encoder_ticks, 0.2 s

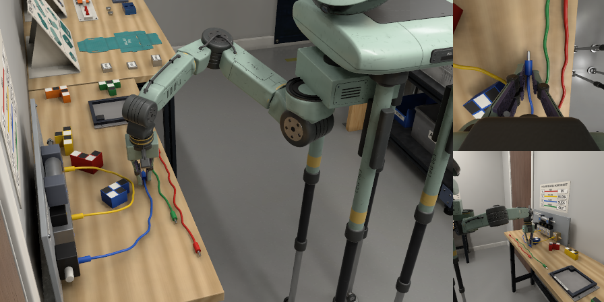R joints 67 107 -90 114 99 -92 142, 660 -118 29, -2 -20 -98, -99 10 0, 13. Torso joints 601. Base. Camera 860 1127 973, -28 -78 -57, -95 32 2
2813,3268,1021,3348,3170,1003,3665,13,601,0,0,2048

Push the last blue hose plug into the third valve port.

2833,3291,1092,3336,3214,970,3620,0,601,0,0,2048
